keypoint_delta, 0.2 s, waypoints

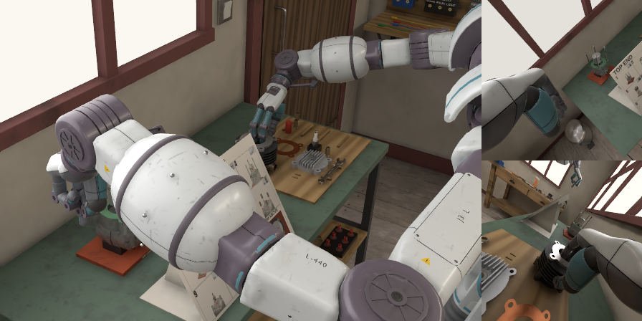R 105 945 1733, -17 94 -29, -49 -34 -81, 37, tips 22 30 153, 30 87 154, 6 88 154. L -245 632 854, 0 100 0, 67 0 -74, 0, tips 30 -55 100, 26 -60 154, 8 -55 93. Base. Camera 1038, 2 51 86, 100 -3 0

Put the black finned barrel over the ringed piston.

R501494500491495487505504512t502529492i500480495m500487497 L500500500t500500500i500501500m500500501 B500500500
